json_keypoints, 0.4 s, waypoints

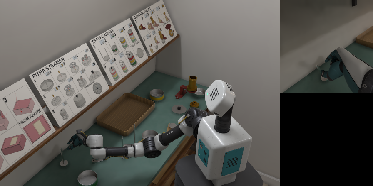R 630 -539 153, 76 -15 -63, -20 -98 0, 19, tips 15 23 124, 15 70 126, 6 43 74, -10 40 66, -21 39 59. Base. Camera 691 872 1457, -27 -78 -57, -94 33 0
{"arm": {"points": [538.6, -521.0, 228.1, 634.0, -520.5, 152.8, 626.3, -558.5, 152.7], "thumb": [14.8, 23.0, 124.3], "index": [14.9, 70.2, 125.5], "middle": [6.3, 43.5, 74.4], "ring": [-9.9, 40.3, 66.1], "little": [-21.3, 39.4, 59.2]}, "base": [0.0, 0.0, 0.000]}

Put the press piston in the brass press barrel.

{"arm": {"points": [565.1, -525.8, 205.8, 659.4, -531.1, 130.5, 654.0, -557.5, 130.4], "thumb": [16.1, 33.8, 122.2], "index": [16.2, 59.3, 123.4], "middle": [6.3, 43.5, 73.2], "ring": [-10.3, 39.7, 65.5], "little": [-21.5, 39.4, 58.6]}, "base": [-0.3, -0.2, 0.000]}
